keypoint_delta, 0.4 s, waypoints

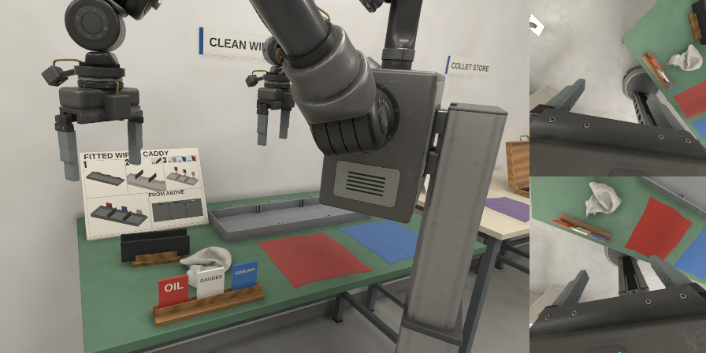R 32 164 909, 0 100 0, 46 0 89, 110. L -246 164 569, 0 100 0, 46 0 89, 110. Base. Camera 583, 2 28 96, 100 -6 0

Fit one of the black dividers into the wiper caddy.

R501500500499500500499500500 L500500501500499500500499500 B500500617
